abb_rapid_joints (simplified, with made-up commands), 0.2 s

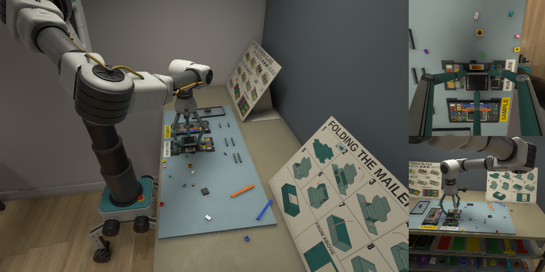R joints 62 53 -87 108 -113 77 87, 406 -188 46, 0 0 -100, -87 50 0, 62, tips 0 -36 199, 33 19 200, -33 19 199. Torso joints 522. Base. Camera 411 -925 633, 6 79 -61, 99 -11 -4
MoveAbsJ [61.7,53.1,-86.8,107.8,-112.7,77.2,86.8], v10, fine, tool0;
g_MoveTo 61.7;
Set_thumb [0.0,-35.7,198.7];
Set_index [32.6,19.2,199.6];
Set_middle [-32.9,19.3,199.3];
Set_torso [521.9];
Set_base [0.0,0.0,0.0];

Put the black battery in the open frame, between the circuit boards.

MoveAbsJ [60.9,52.8,-86.8,106.2,-112.4,75.9,86.0], v40, fine, tool0;
g_MoveTo 47.1;
Set_thumb [0.0,-17.4,194.8];
Set_index [8.1,4.6,192.6];
Set_middle [-6.9,4.2,192.2];
Set_base [-0.1,0.2,0.0];
